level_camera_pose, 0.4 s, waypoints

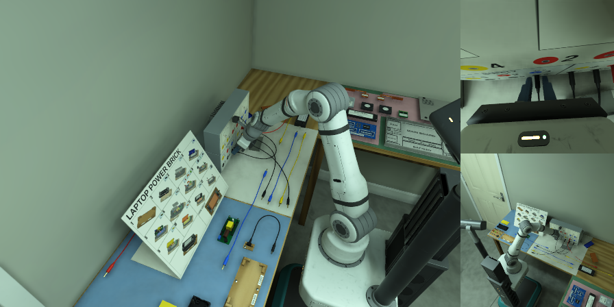R 14 927 1018, -46 87 20, 39 0 92, 20. Base. Camera 965, -1 68 73, 100 1 0
R503732505454587520539500592020 B500500500

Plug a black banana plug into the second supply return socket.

R513717498452587514528500596020
